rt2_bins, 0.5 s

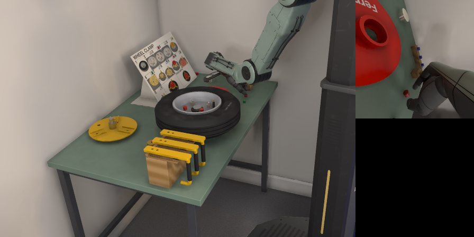R 505 -385 780, -57 -20 -80, 33 -94 0, 16, tips 19 31 148, 20 81 150, 8 53 89, -13 49 80. Base. Camera -464 1236 1647, 58 -66 -47, -77 -63 -8

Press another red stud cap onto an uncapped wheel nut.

0 128 128 119 128 127 132 219 128 128 128 128 128 128 128 128 128 128 128 128 128 128 128
